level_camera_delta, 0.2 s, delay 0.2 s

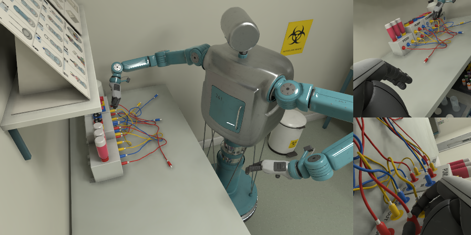R -368 882 1157, -38 90 -23, 34 -9 -93, 1, tips 18 35 105, 19 57 108, 6 45 63. L 335 798 622, -9 92 37, 98 15 -14, 96, tips 15 12 123, 21 -106 124, 4 -106 125. Base. Camera 978, 0 64 77, 100 0 0

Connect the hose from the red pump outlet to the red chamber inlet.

R485499498500500501499t504527481i507473477m500499501 L499500500 B500500500
